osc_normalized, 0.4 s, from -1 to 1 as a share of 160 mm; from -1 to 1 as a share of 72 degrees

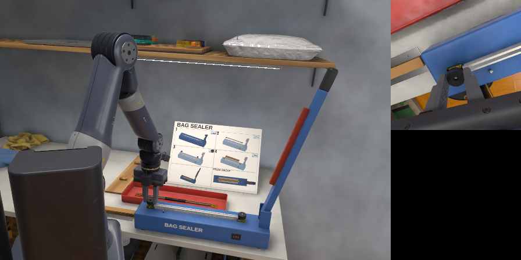R 271 -222 102, -1 0 -100, -55 -83 0, 26. Base. Camera -655 -75 685, 90 -30 -32, -30 -95 5

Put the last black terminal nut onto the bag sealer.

[0.000, 0.000, 0.000, 0.000, 0.000, 0.000, 0.25, 0.000, 0.000, 0.000]
